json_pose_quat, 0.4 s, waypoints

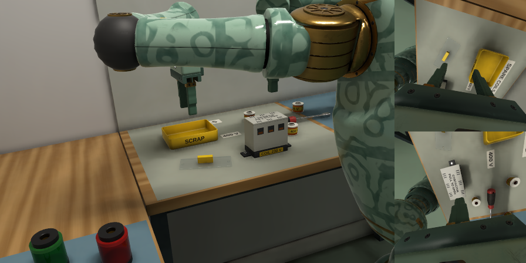R 409 141 970, -1 1 -100, 100 0 -1, 0. L 455 361 944, -1 1 -100, 100 2 -1, 60. Base. Camera -384 592 1220, 89 -26 -37, -32 -95 -8
{"right": {"position": [0.409, 0.141, 0.970], "rotation": [0.007, -0.707, -0.707, 0.000], "gripper": 0.000}, "left": {"position": [0.455, 0.361, 0.944], "rotation": [0.006, -0.700, -0.714, 0.001], "gripper": 0.060}, "base": [0.000, 0.000, 0.000]}

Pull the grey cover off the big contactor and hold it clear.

{"right": {"position": [0.406, 0.148, 0.957], "rotation": [0.006, -0.707, -0.707, 0.000], "gripper": 0.040}, "left": {"rotation": [0.005, -0.700, -0.714, 0.002]}}
